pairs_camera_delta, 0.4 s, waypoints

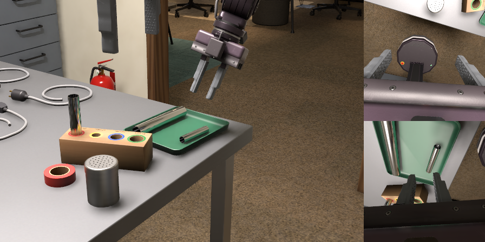R 46 -67 1120, -38 91 14, 86 41 -31, 29. L -70 -123 724, 0 92 39, 41 -36 84, 110. Camera 482, 0 -92 -39

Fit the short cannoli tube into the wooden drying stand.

R: position x=+30 y=+7 z=+28 rotation rx=-19.6 ry=+15.1 rz=+2.2 | L: position x=+0 y=+0 z=+0 rotation rx=+0.1 ry=+0.0 rz=+0.0
